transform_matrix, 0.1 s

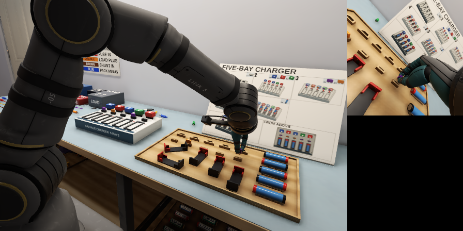R 487 -251 864, 14 0 -99, 99 -1 14, 0, tips 13 33 104, 18 45 105, 3 46 105. Base. Camera -40 -338 1130, 82 48 -32, 51 -86 3
matrix: 0.006 0.990 0.143 0.487 1.000 -0.006 0.003 -0.251 0.004 0.143 -0.990 0.864; gripper: 0.000; thumb: 0.013 0.033 0.104; index: 0.018 0.045 0.105; middle: 0.003 0.046 0.105
base: 0.000 0.000 0.000

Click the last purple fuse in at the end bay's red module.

matrix: -0.003 0.990 0.143 0.516 1.000 0.002 0.004 -0.221 0.004 0.143 -0.990 0.905; thumb: 0.015 0.048 0.098; index: 0.017 0.035 0.101; middle: 0.004 0.042 0.103
